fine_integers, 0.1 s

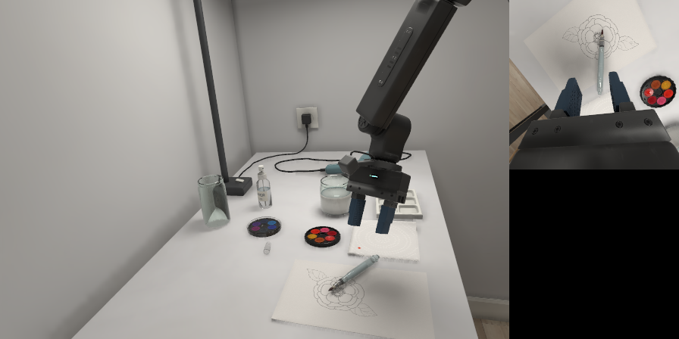R 380 84 106, 21 42 -88, 92 -39 3, 44. Camera 346 717 457, 34 -88 -34, -94 -32 -12
38040,8406,10584,-23557,-15684,-6184,4430

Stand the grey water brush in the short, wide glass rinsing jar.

38444,7666,8296,-24938,-13778,-5996,4429
